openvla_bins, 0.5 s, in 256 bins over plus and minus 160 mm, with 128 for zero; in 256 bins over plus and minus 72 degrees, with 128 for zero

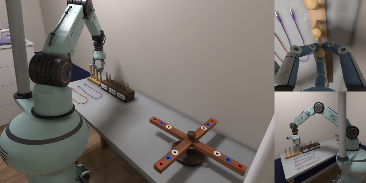R -276 -158 1317, -3 90 44, 99 -2 11, 7, tips 0 -11 144, 10 6 145, -10 6 145. Base. Camera 575, 3 -90 -44

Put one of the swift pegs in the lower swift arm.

129 107 118 128 128 128 60 128 128 128 128 128 128 128 128 128 128 128 128
